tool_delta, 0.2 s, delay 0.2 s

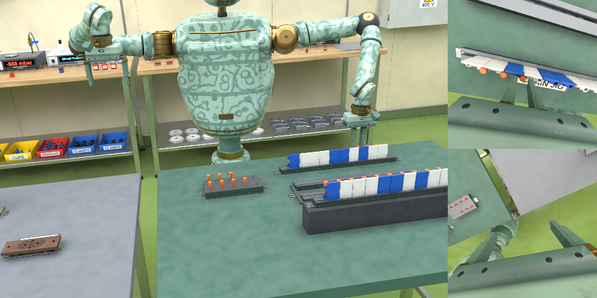R -405 351 1391, 0 100 0, -100 0 6, 110. L 467 660 1470, -2 100 -2, -99 -3 -14, 22. Camera 1590, -2 41 91, 100 6 0

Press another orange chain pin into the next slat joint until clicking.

R500500500500500500500 L516560484500500500500
